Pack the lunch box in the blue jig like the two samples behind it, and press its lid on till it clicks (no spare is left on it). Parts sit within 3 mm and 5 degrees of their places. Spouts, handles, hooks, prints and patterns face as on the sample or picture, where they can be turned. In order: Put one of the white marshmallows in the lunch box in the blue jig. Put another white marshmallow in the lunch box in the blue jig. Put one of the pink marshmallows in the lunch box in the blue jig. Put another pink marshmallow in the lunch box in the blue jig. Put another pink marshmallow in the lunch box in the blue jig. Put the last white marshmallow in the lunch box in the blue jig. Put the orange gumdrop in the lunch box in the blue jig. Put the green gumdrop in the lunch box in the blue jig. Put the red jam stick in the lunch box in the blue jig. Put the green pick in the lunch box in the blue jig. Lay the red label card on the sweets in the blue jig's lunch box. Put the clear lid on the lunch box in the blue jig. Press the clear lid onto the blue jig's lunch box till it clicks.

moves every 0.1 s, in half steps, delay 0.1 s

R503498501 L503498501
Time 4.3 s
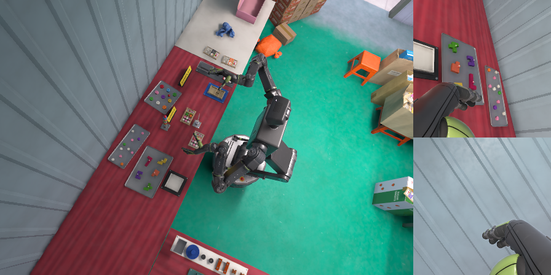C569 R565833464416519449446475580096t515488623i521606624m504606625r487607622l472604602e652861529 L530880377427518566555458572096t515512623i521394624m504394625r487393622l472396602e586918316

R503494501 L503494501
R503486501e500488500 L503486501e500488500
R502474499e500476500 L503474501e502476499
R503464501e500466500 L502464499e504466498
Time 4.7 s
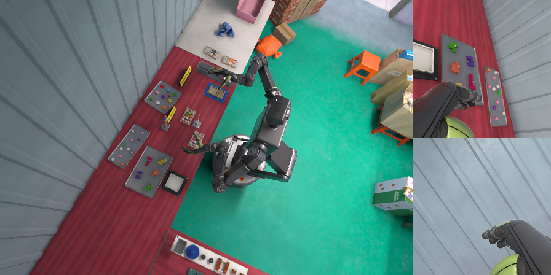C569 R565831464416519449446475580096t515488623i521606624m504606625r487607622l472604602e652860529 L530878377427518566555458572096t515512623i521394624m504394625r487393622l472396602e585917316

R503456501e500458500 L502456499e500458500
R503448501e499454498 L503446501e493452503
R504448500e499454498 L503446501e494452505
R504450500e500454500 L503450501e496454502
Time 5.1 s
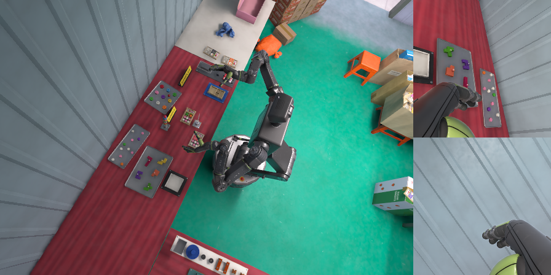C569 R565821464416519449446475580096t515488623i521606624m504606625r487607622l472604602e652851529 L530868377427517566555458572096t515512623i521394624m504394625r487393622l472396602e585908316

R503454501e500456500 L503454501e500458500
R502456499e500458500 L503456501e502458499
R502456499e500458500 L502456499e502458499
R504460500e500460500 L502458499e502460499
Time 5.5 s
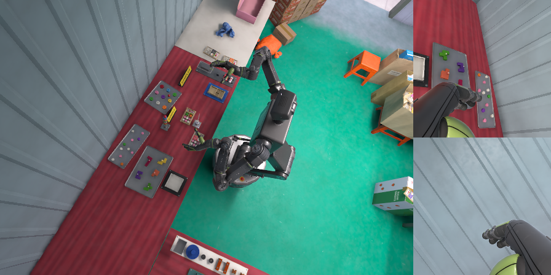C569 R565812464416519449445475580096t515488623i521606624m504606625r487607622l472604602e652841529 L530860377427518566555458572096t515512623i521394624m504394625r487393622l472396602e585898316

R504460500e501460502 L503458501e502460499
R503454501e500456500 L504452500e500456500
R503454501e500456500 L504454500e500456500
R504454500e500458500 L503454501e500458500
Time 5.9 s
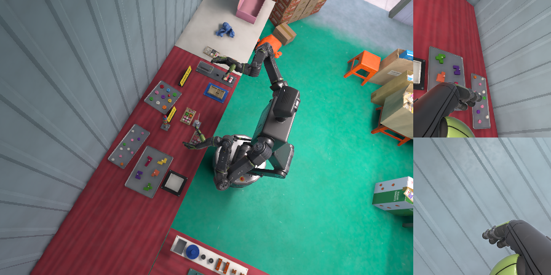C569 R565802464416519449446475580096t515488623i521606624m504606625r487607622l472604602e652832529 L530849377427518566555458572096t515512623i521394624m504394625r487393622l472396602e585889316

R504454500e500458500 L503454501e500458500
R503454501e500458500 L503454501e500458500
R503458501e500458500 L503458501e502458499
R504460500e500460500 L502458499e504460498
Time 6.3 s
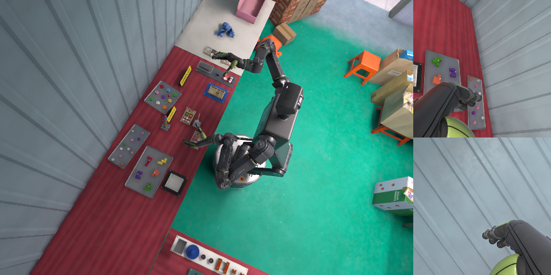C569 R565793464416519449446475580096t515488623i521606624m504606625r487607622l472604602e652822529 L530840377427518566555458572096t515512623i521394624m504394625r487393622l472396602e585879316

R504464500e501462502 L504464498e506462495
R503474501e501470502 L504474500e508472494
R503486501 L503486501e504486498
hold
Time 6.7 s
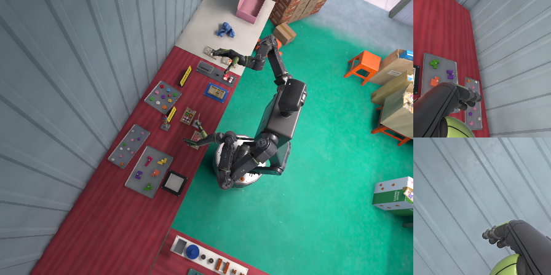C569 R565786464416519449446475580096t515488623i521606624m504606625r487607622l472604602e652814529 L530833377427518566555458572096t515512623i521394624m504394625r487393622l472396602e586871315

hold
hold
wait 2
B501502501
B503506502
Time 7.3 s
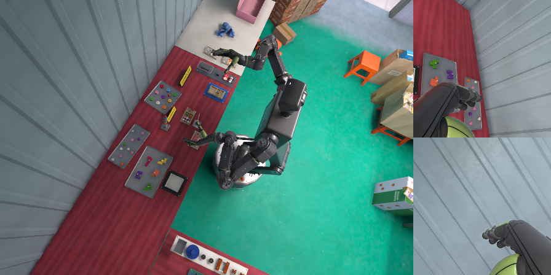C569 R565786464416519449446475580096t515488623i521606624m504606625r487607622l472604602e652814529 L530834377427518566555458572096t515512623i521394624m504394625r487393622l472396602e586871315

B506513504
B509520507
L497500493 B512526509
B514531511
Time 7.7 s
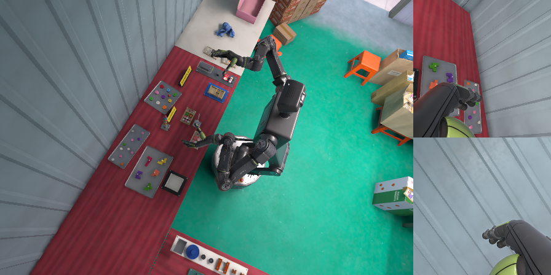C569 R561786460417519448445475579096t515488623i521606624m504606625r487607622l472604602e646814525 L527833373426518565554458573096t515512623i521394624m504394625r487393622l472396602e583871311

B516537513
B519543515
B521548516
B523552518
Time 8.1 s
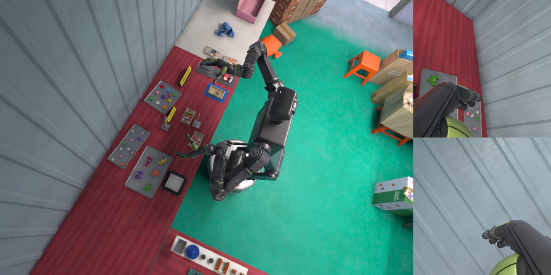C569 R546786443419519445442475577096t515488623i521606624m504606625r487607622l472604602e629814512 L516833355423518562551458575096t515512623i521394624m504394625r487393622l472396602e574871296

B524554519
B526558520
B527561521
B527562522
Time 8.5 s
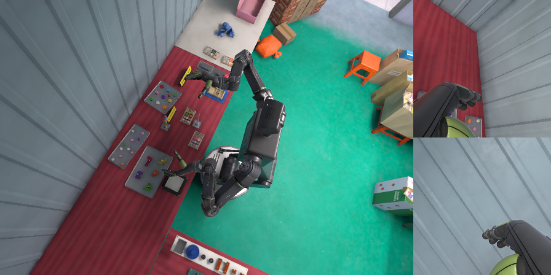C569 R528786421422519441438475574096t515488623i521606624m504606625r487607622l472604602e605814492 L502833332420518558547458578096t515512623i521394624m504394625r487393622l472396602e562871272

B527563522
B528564522
B528564522
B528563522
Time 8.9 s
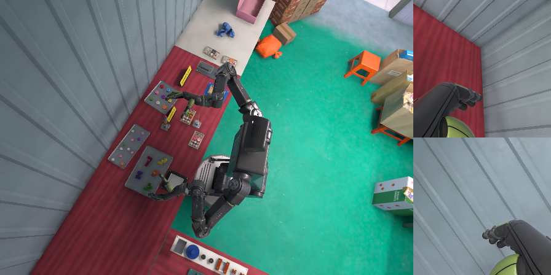C569 R506786391426519436433475570096t515488623i521606624m504606625r487607622l472604602e578814466 L486833299417518553542458580096t515512623i521394624m504394625r487393622l472396602e549871244

R502498500 B527561521
B526559521
B525557520
B524554518
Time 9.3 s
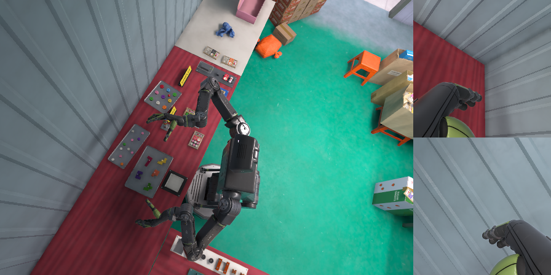C569 R484786355431519431428475565096t515488623i521606624m504606625r487607622l472604602e553814440 L470834263413518546536458583096t515512623i521394624m504394625r487393622l472396602e539871216

B522550517
B520545516
B517540514
B515534512
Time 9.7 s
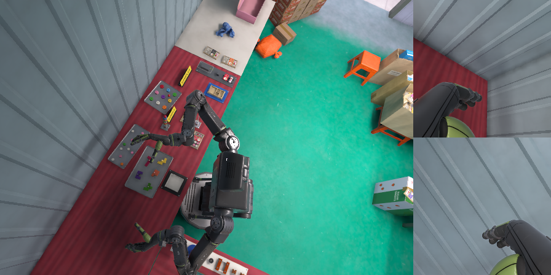C569 R471786331434519427425475561096t515488623i521606624m504606625r487607622l472604602e534814417 L462834238411518542532458585096t515512623i521394624m504394625r487393622l472396602e532871193

B513528510
B510522508
B507516505
B505510503
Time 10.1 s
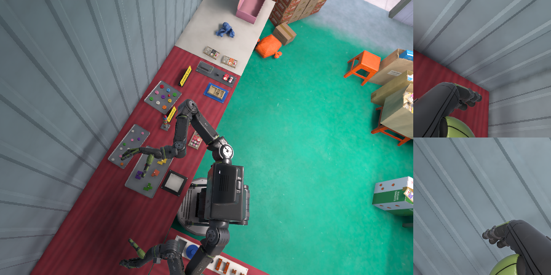C569 R462786312437519425423475558096t515488623i521606624m504606625r487607622l472604602e524814403 L456834219410518539529458586096t515512623i521394624m504394625r487393622l472396602e528871179

hold
hold
hold
hold
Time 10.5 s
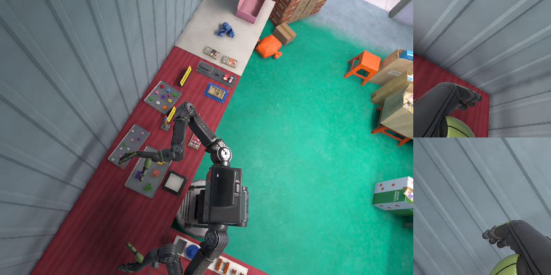C569 R460786310437519425423475558096t515488623i521606624m504606625r487607622l472604602e522814400 L455833216409518539528458586096t515512623i521394624m504394625r487393622l472396602e527871176

hold
hold
R502498500 E491501
E468503
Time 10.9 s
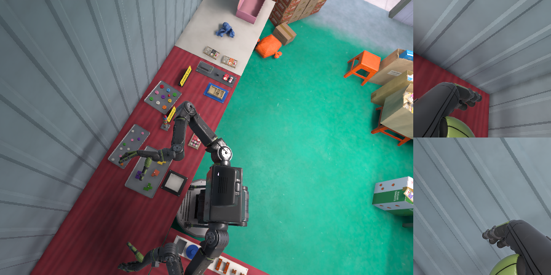C569 R460786310437519425423475558096t515488623i521606624m504606625r487607622l472604602e521814400 L455833217409518538528458586096t515512623i521394624m504394625r487393622l472396602e528871176

E436506
E403510
E377513
E363514
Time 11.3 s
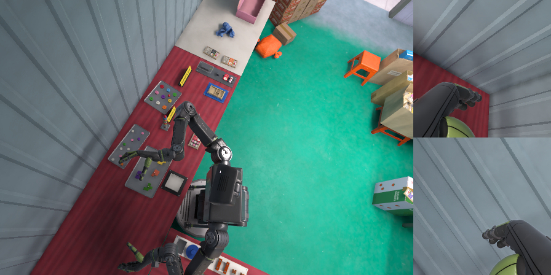C569 R460786310437519425423475558096t515488623i521606624m504606625r487607622l472604602e521814400 L455833217409518538528458586096t515512623i521394624m504394625r487393622l472396602e528871176

E363514
E377512
E403510
E438506
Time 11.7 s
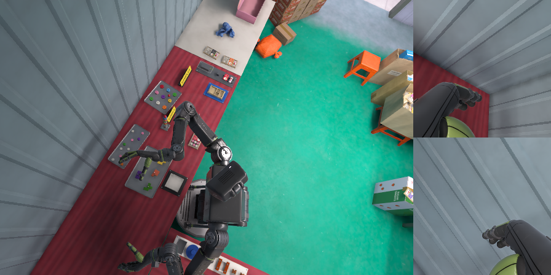C569 R460786310437519425423475558096t515488623i521606624m504606625r487607622l472604602e521814400 L455833217409518538528458586096t515512623i521394624m504394625r487393622l472396602e528871176

hold
hold
hold
hold
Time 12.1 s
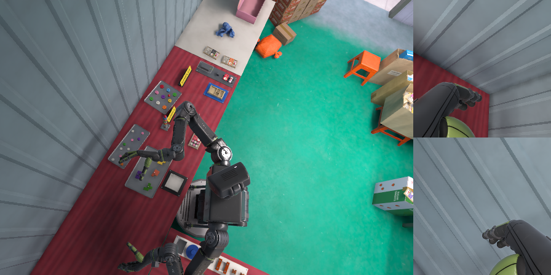C569 R460786310437519425423475558096t515488623i521606624m504606625r487607622l472604602e521814400 L455833217409518538528458586096t515512623i521394624m504394625r487393622l472396602e528871176

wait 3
Ri499500500m500496500
Ri497500500m500476497r500484501l500495502
Ri496500500m501449480r500456492l502471507
Ri495500500m502445456r502438465l506442491
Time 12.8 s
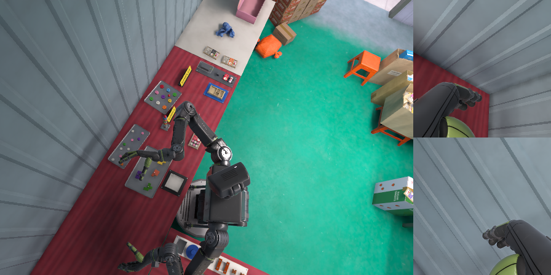C569 R460786310437519425423475558096t515488623i521606624m504604625r487606622l472604602e521814400 L455833217409518538528458586096t515512623i521394624m504394625r487393622l472396602e528871176

Rm502465456r503452448l507441463
Rm501487473r503478457l505466455
Rl501493468
Rm500499495r500500495l500501487
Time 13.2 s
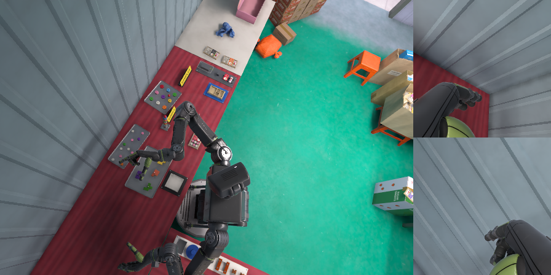C569 R460786310437519425423475558072t515488623i515605624m506545579r490540574l479538574e521814400 L455833217409518538528458586096t515512623i521394624m504394625r487393622l472396602e528871176

Rr500500496l500500494
hold
hold
R503502499496498498500
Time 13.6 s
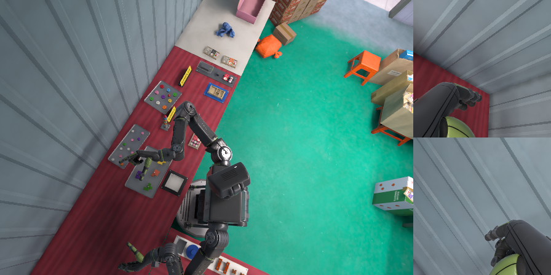C569 R460786310437519425423475558072t515488623i515605624m506544575r490540568l479539560e521814400 L455833217409518538528458586096t515512623i521394624m504394625r487393622l472396602e528871176

R502508492493492492500
R499514484485486486500
R498520477476480480500
R501526470469476472500
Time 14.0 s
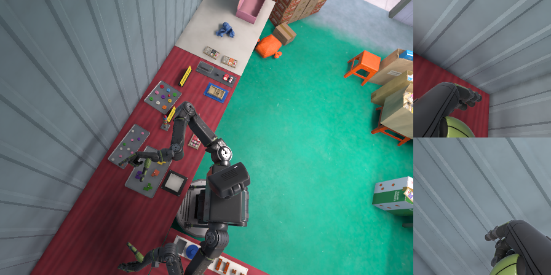C569 R460787308441519422420480556072t515488623i515605624m506544575r490540567l478539559e521816400 L455833217409518538528458586096t515512623i521394624m504394625r487393622l472396602e528871176

R504528464459470465500
R507526463449466458500
R508520464439462451500
R509510471431462445500
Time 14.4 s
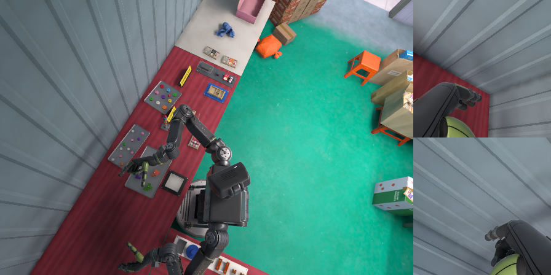C569 R461794299464504407409519536072t515488623i515605624m506544575r490540567l478539559e518824399 L455833217409518538528458586096t515512623i521394624m504394625r487393622l472396602e528871176

R509502482421460438500
R504490497412462433500
R492478516403462429500
R476474542399464425500e506580496
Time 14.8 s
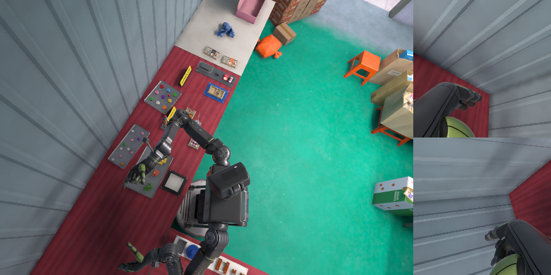C569 R463793295483459410426566484072t515488623i515605624m506544575r490540567l478539559e515838398 L455833217409518538528458586096t515512623i521394624m504394625r487393622l472396602e528871176

R457476570391468421500
R439484599383472420500
R422506625381476421500
R407536653376482421500
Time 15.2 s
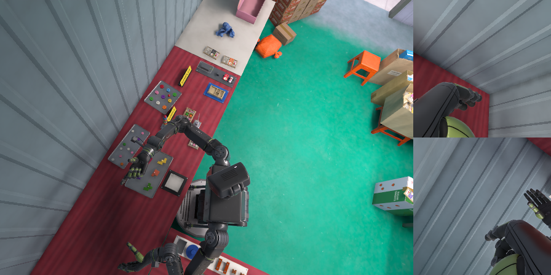C569 R453786311461418458477553418072t515488623i515605624m506544575r490540567l478539559e517856397 L455833217409518538528458586096t515512623i521394624m504394625r487393622l472396602e528871176

R403570671374488424500
R406606681374494426500
R416644684375500431500e549578486
R434674679379508438500
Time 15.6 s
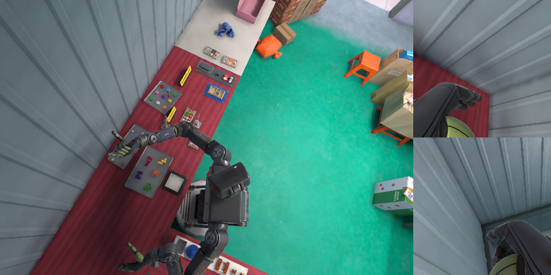C569 R430802349418447522494469405072t515488623i515605624m506544575r490540567l478539559e526873396 L455833217409518538528458586096t515512623i521394624m504394625r487393622l472396602e528871176

R455702667385514440500
R483708647393520446500
R507712625402526451500e553548488
R528702604413528456500e549540490
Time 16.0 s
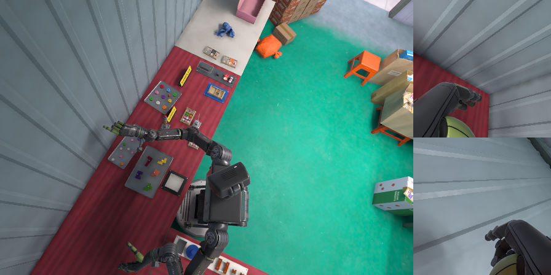C569 R420841383412510546465419452072t515488623i515605624m506544575r490540567l478539559e538888393 L455833217409518538528458586096t515512623i521394624m504394625r487393622l472396602e528871176

R542686584423528461500e546532491
R549664564434528466500e542526491
R552638549445526471500e535520492
R548608534458522477500e528516493
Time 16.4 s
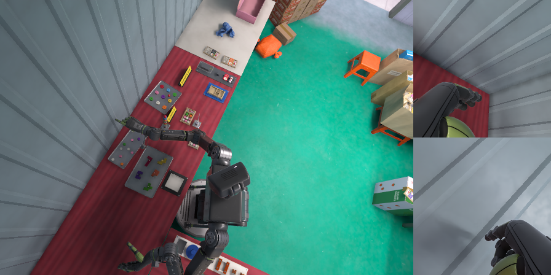C569 R428891406436568536435427521072t515488623i515605624m506544575r490540567l478539559e549895391 L455833217409518538528458586096t515512623i521394624m504394625r487393622l472396602e528871176

R541580522468518483500e520512494
R529550514481512489500e512506497
R514522507491506496500
hold
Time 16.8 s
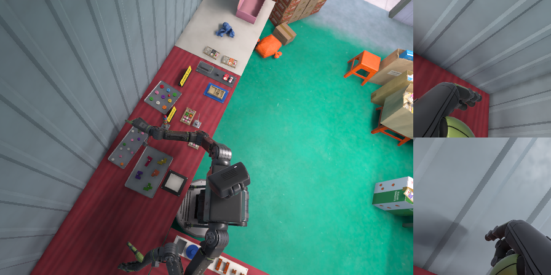C569 R438910411450583524431444546072t515488623i515605624m506544575r490540567l478539559e554898390 L455833217409518538528458586096t515512623i521394624m504394625r487393622l472396602e528871176

R503498499
R503496499501500498500
hold
R500498500498500499500t500505502i500490502
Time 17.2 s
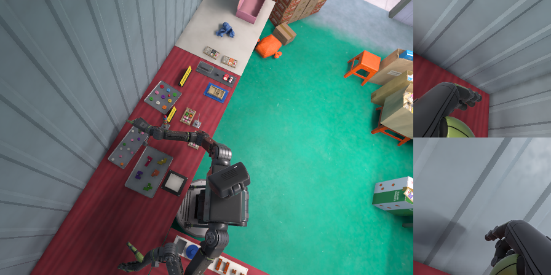C569 R438911411450583524431445548072t515488623i515605624m506544575r490540567l478539559e554898390 L455833217409518538528458586096t515512623i521394624m504394625r487393622l472396602e528871176

R497510501494500490500t500512501i500483498
R494524504487500481500t500511501i500484497
R490528506483500476500t500511499i500487489
R491526505482500473500t500510494i501488485
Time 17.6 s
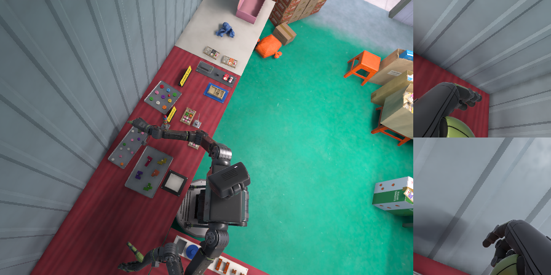C569 R438913411455587521428451550057t515496625i515591624m506544575r490540567l478539559e552897391 L455833217409518538528458586096t515512623i521394624m504394625r487393622l472396602e528871176

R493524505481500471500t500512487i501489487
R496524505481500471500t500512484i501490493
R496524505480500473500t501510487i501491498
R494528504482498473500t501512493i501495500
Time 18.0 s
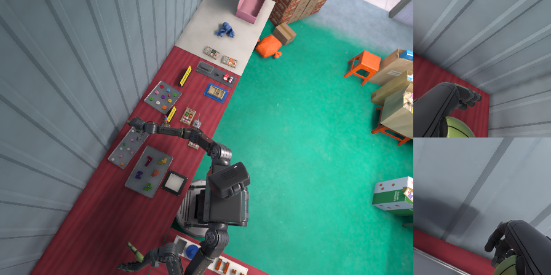C569 R436920412474596508421474555034t516511616i516576608m506544575r490540567l478539559e543891393 L455833217409518538528458586096t515512623i521394624m504394625r487393622l472396602e528871176

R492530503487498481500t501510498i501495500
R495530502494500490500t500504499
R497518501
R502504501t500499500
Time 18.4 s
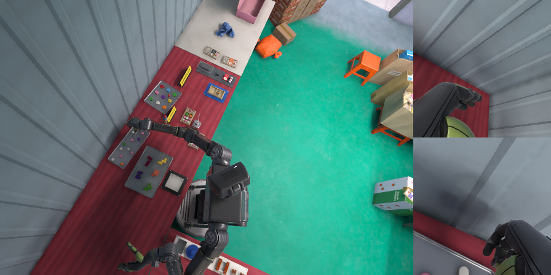C569 R435928412491600496418495557017t517524606i518568608m506544574r490540567l478539559e536888391 L455833217409518538528458586096t515512623i521394624m504394625r487393622l472396602e528871176

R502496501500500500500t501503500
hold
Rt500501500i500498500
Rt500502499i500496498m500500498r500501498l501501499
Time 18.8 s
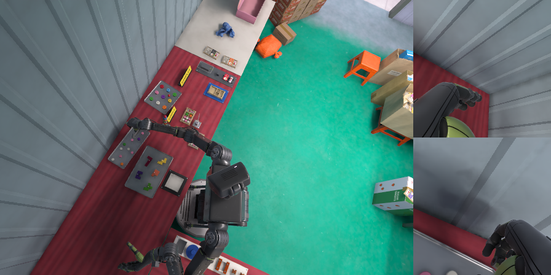C569 R435929412491600496418495557015t517525606i518567608m506544574r490540567l478539559e535887391 L455833217409518538528458586096t515512623i521394624m504394625r487393622l472396602e528871176

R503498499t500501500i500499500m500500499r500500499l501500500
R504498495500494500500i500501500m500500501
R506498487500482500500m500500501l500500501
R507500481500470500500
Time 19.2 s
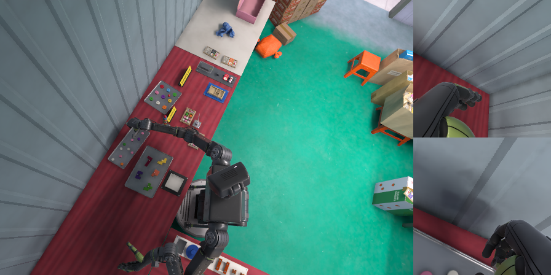C569 R435929412492600496417495555013t517527606i518565607m506544573r491540566l479539559e535888391 L455833217409518538528458586096t515512623i521394624m504394625r487393622l472396602e528871176

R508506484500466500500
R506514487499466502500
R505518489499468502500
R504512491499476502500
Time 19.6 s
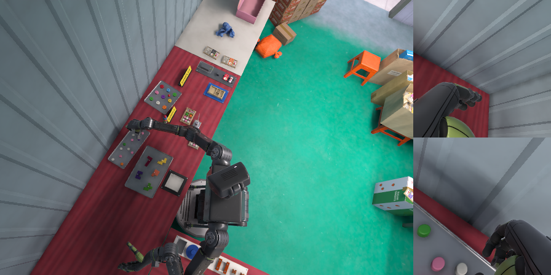C569 R436930409493600494407496537013t517527606i518566607m506544574r491540566l479539560e538887394 L455833217409518538528458586096t515512623i521394624m504394625r487393622l472396602e528871176

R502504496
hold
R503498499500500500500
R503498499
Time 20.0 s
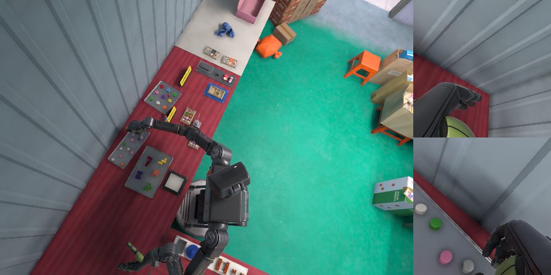C569 R437933407493599493403495524013t517527606i518566607m506544574r491540566l479539560e538887394 L455833217409518538528458586096t515512623i521394624m504394625r487393622l472396602e528871176

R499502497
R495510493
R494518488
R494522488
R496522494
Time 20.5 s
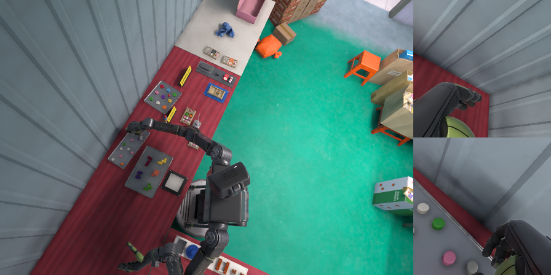C569 R436934406493599492403495524013t517527606i518566607m506544574r491540566l479539560e537887393 L455833217409518538528458586096t515512623i521394624m504394625r487393622l472396602e528871176

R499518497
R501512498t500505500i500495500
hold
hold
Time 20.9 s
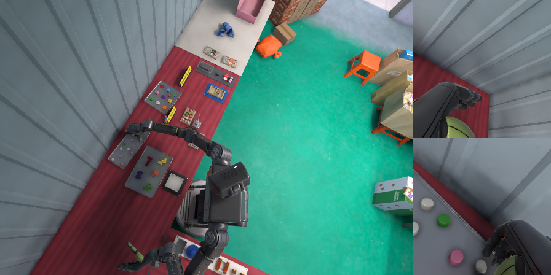C569 R435940405493599493403495524012t517528606i518565608m506544574r491540566l479539560e536888391 L455833217409518538528458586096t515512623i521394624m504394625r487393622l472396602e528871176

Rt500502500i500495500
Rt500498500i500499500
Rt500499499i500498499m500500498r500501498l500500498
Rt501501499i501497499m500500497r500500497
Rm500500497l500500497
